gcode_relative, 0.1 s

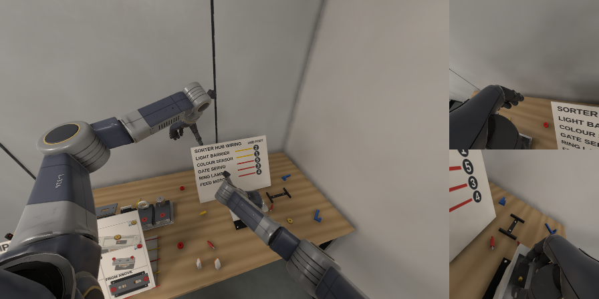R 579 4 95, 19 1 -98, 48 -87 8, 22, tips 14 21 124, 15 72 125, 7 45 63, -10 42 56, -22 42 51. L 636 286 383, 13 -8 -99, -36 -93 3, 96, tips 15 12 123, 21 -106 124, 4 -106 125, -13 -107 122, -28 -104 102. Base. Camera 120 21 756, 77 18 -61, 22 -98 0

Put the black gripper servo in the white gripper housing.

T1 G91 G1 X-0.3 Y-1.5 Z-1.0 A2.4 B-1.2 C0.2 S6.8
